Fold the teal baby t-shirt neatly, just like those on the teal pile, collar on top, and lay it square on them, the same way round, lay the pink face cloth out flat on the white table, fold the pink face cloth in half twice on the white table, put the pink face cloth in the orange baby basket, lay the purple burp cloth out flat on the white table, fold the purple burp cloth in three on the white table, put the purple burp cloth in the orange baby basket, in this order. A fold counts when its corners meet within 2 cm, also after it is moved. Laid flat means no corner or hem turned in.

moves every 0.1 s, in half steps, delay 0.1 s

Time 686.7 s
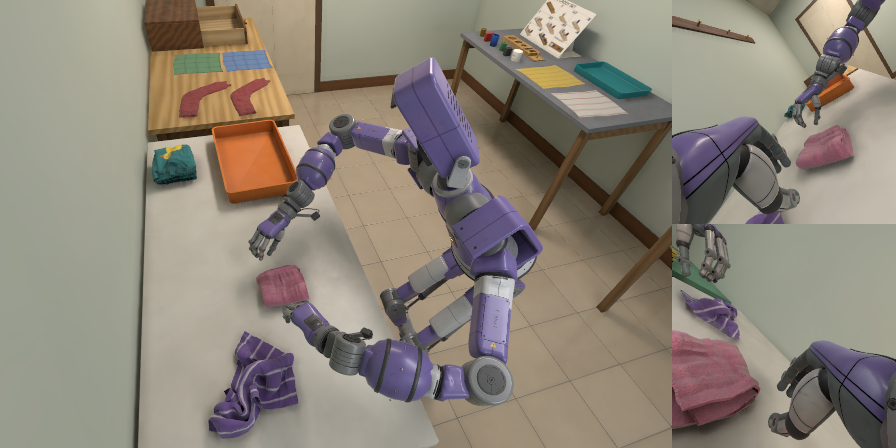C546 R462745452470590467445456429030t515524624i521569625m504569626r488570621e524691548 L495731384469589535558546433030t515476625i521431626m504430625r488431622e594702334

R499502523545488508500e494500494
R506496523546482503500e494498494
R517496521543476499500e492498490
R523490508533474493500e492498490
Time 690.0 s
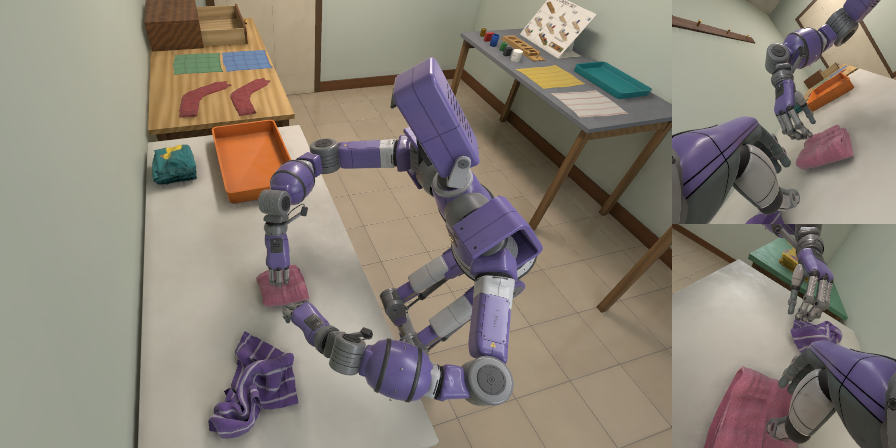C546 R479737427499599511510511401041t515519624i521575625m504575626r488575622e507691511 L495731384470589535558546433030t515476625i521431625m504430625r488431622e594702334

R507518464518482505500
R507518464518482505500
R507518467516484505500
R507516471514488504500
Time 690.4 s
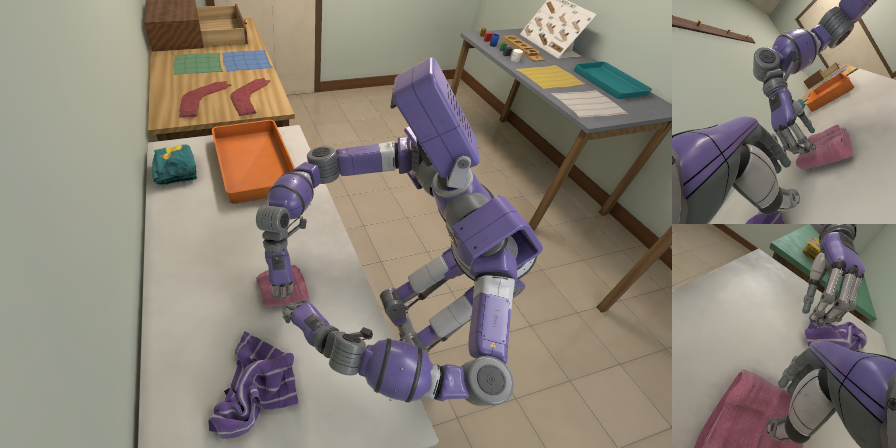C546 R481741420495597524522525406041t515519624i521575625m504575626r488575622e506690497 L495731384470589535558546433030t515476625i521431625m504430625r488431622e594702334

R504510479509490504500
R503506485506494502500
R502504494
R501502498502498501500
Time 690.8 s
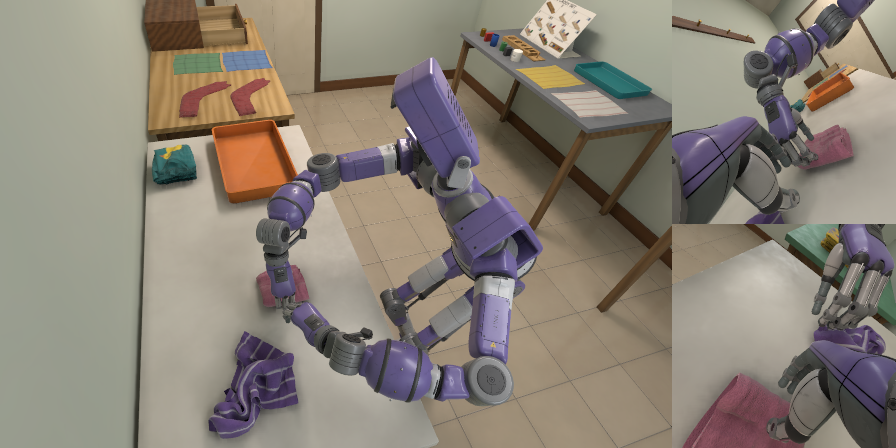C546 R482743415491595531528532410041t515519624i521575625m504575626r488575622e506689488 L495731384469589535558546433030t515476625i521431625m504430625r488431622e594702334

hold
R500500500500500500500
Rt500497500i500503500m500503500r500503500
R500504500r500504500
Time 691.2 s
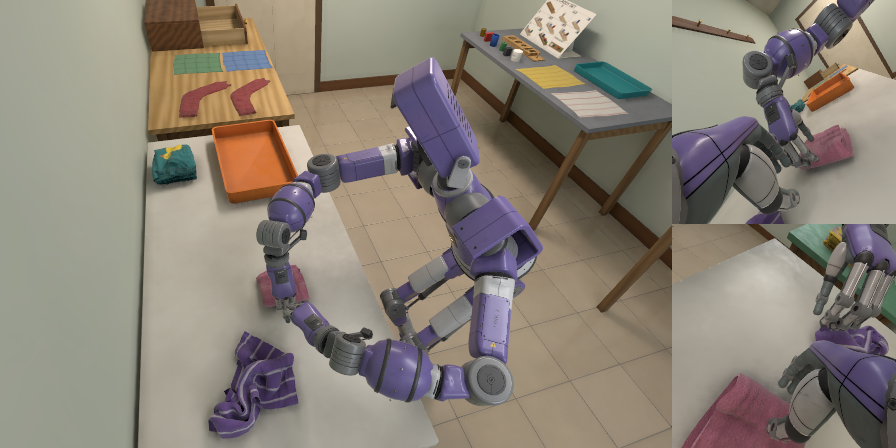C546 R482743415490594532528533410041t515519624i521575625m504575626r488575622e507689487 L495731384469589535558546433030t515476625i521431625m504430625r488431622e594702334

R500508500t500497500i500503500r500503500e501498503
R500514500e500500500
R499516502498500499500
R499522502
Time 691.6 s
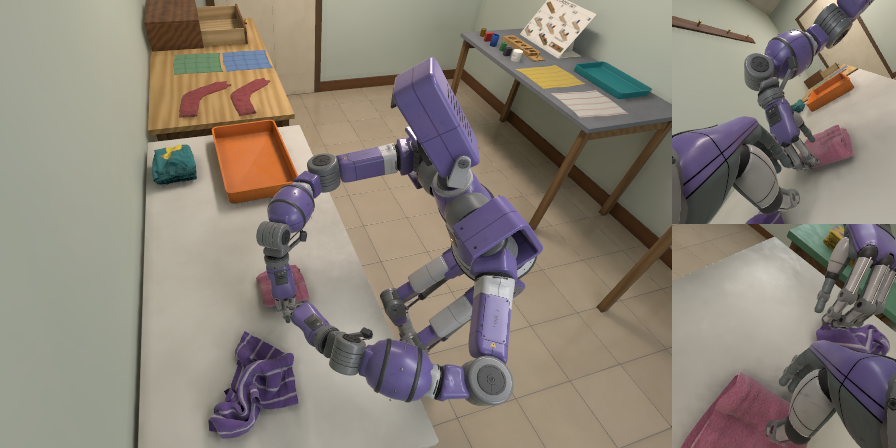C546 R482745415490594531528533410047t515516624i521578625m504578626r488579622e507689488 L495731384469589535558546433030t515476625i521431625m504430625r488431622e594702334

R499522502497500501500
R499522502497500501500
R501520503
R499516502
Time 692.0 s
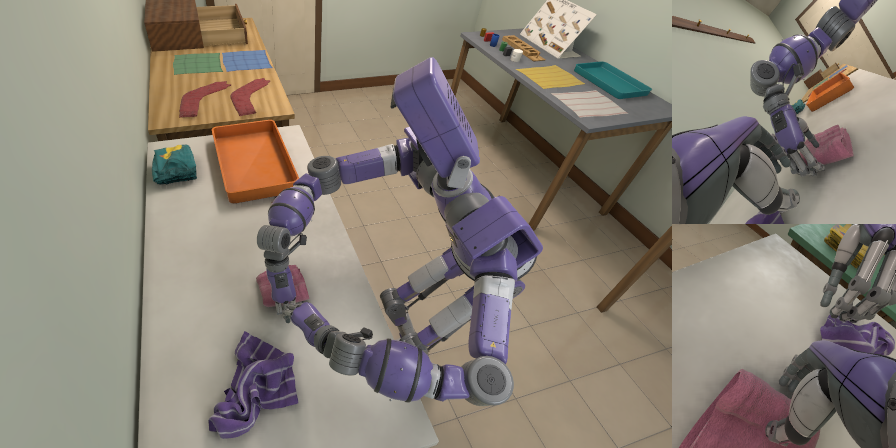C546 R482750416491595530528531409047t515516624i521578625m504578626r488579622e507692488 L495731384469589535558546433030t515476625i521431626m504430625r488431622e594702334

R500510500
hold
R500502500
hold
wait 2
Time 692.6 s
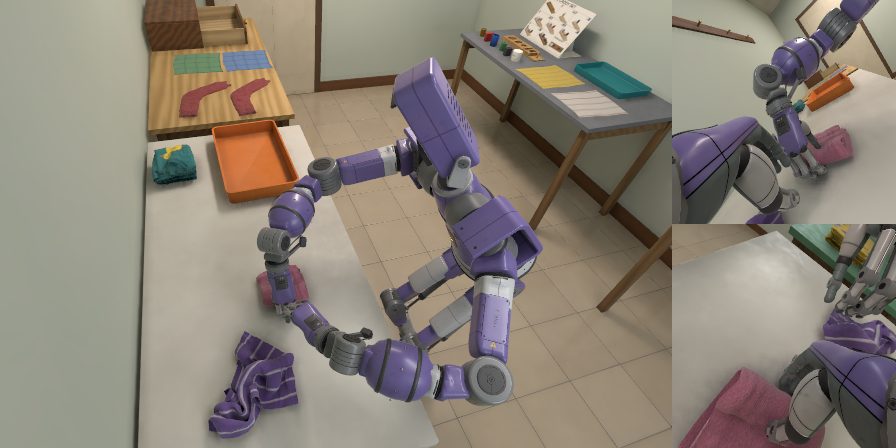C546 R481752416491595530528531409047t515516624i521578625m504578626r488579622e507693488 L495731384469589535558546433030t515476625i521431625m504430625r488431622e594702334

hold
R500502500
hold
R499502502
R499502502
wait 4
Rt500505500i500495500m500494499r500495500
hold
